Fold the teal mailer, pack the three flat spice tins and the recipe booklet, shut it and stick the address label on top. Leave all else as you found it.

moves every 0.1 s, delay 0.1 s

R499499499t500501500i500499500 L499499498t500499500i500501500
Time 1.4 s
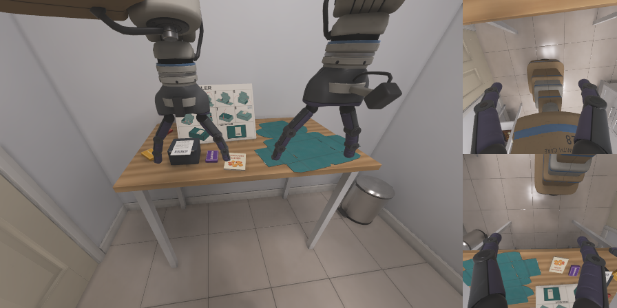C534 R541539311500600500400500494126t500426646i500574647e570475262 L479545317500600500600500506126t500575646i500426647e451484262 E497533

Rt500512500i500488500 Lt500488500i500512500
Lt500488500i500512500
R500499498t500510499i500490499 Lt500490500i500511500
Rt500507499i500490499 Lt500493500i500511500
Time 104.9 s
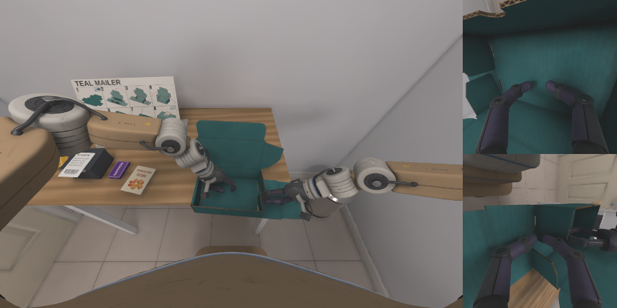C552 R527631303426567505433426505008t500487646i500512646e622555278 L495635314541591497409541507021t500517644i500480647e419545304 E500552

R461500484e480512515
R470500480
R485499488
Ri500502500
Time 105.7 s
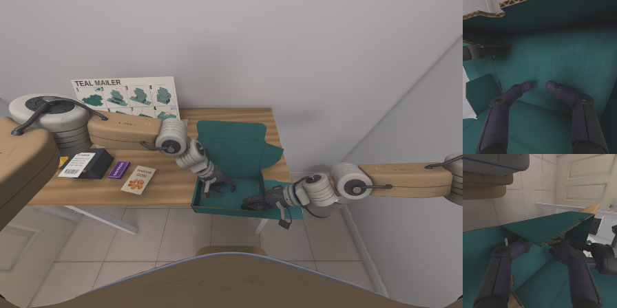C552 R517631298426568506433426505015t500484646i500516646e617559282 L495635314541591497409541507021t500517644i500480647e420545304 E500552

R534487506498502501500t500467500i500543497
R542485504495505504500t500470500i500547494
R541488498487511509500i500525497
R535494491480517514500t500492499i500503501
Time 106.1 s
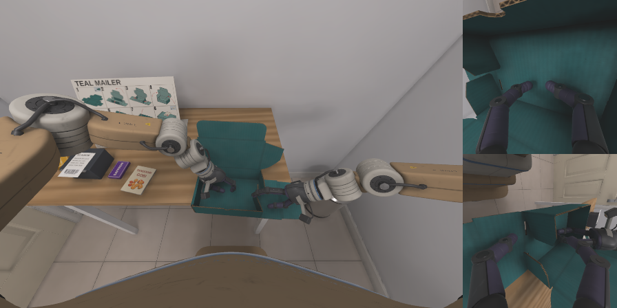C552 R533626299423563506438423517100t500447647i500564643e629553271 L495635314541591497409541507021t500518644i500480647e420545304 E500552

R529498486477520516500i500491503
R524500483477521516500
R522500483476521517500
R521501483477521517500
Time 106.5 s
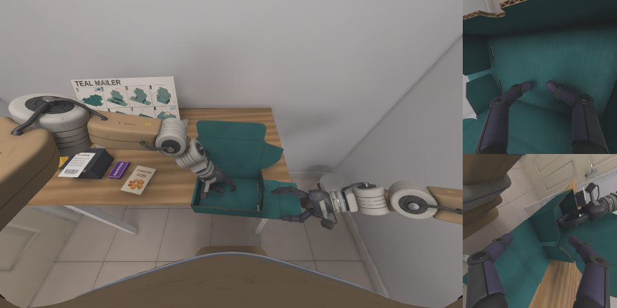C552 R544625293412546513469425559093t500445646i500556646e636553256 L495635314541591497409541507021t500517644i500480647e419545304 E500552

R518502481477520516500
R516504478477521516500
R511507475477521517500
R507510472476521517500
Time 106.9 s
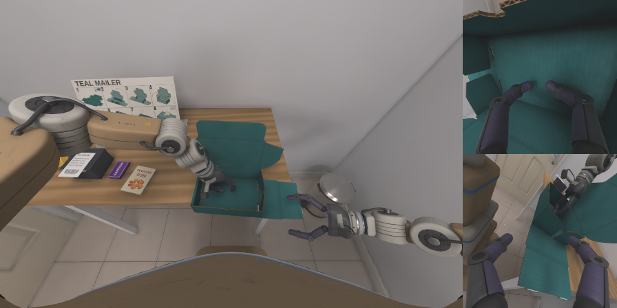C552 R551627285409531527507447585093t500445646i500555646e638555246 L495635314541591497409541507021t500518644i500480647e419545304 E500552

R502512469476521516500e496518488
R499513466477521516500
R497514466478521516500
R496517467479520515500
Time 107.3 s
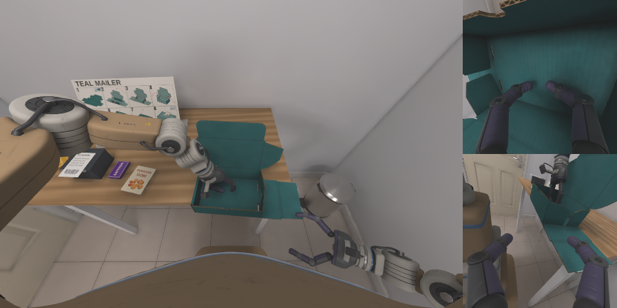C552 R552633272413523545542485589093t500445646i500555646e636564240 L495635314541591497409541507021t500517644i500480647e419545304 E500552

R497527478486514510500
R498536493
R499534507
R500524518
